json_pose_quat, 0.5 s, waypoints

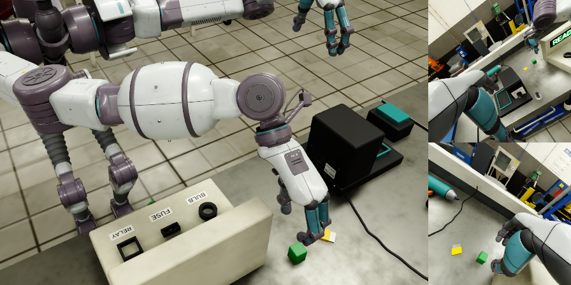R 989 232 134, 4 -1 -100, 100 -7 4, 46, tips 21 25 153, 34 91 155, 10 91 154. L 653 549 282, 0 0 -100, -100 0 0, 119, tips 21 14 152, 30 -130 154, 6 -130 154. Camera 1287 -132 743, -63 38 -68, 52 86 0
{"right": {"position": [0.989, 0.232, 0.134], "rotation": [0.017, 0.732, 0.680, 0.014], "gripper": 0.046, "thumb": [0.021, 0.025, 0.153], "index": [0.034, 0.091, 0.155], "middle": [0.010, 0.091, 0.154]}, "left": {"position": [0.653, 0.549, 0.282], "rotation": [0.000, -0.708, 0.707, 0.000], "gripper": 0.119, "thumb": [0.021, 0.014, 0.152], "index": [0.030, -0.130, 0.154], "middle": [0.006, -0.130, 0.154]}}

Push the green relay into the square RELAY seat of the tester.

{"right": {"position": [1.003, 0.244, 0.038], "rotation": [0.023, 0.736, 0.677, 0.016], "gripper": 0.047, "thumb": [0.021, 0.024, 0.154], "index": [0.034, 0.090, 0.155], "middle": [0.010, 0.092, 0.155]}, "left": {"position": [0.653, 0.548, 0.282], "rotation": [0.000, -0.708, 0.706, 0.000]}}
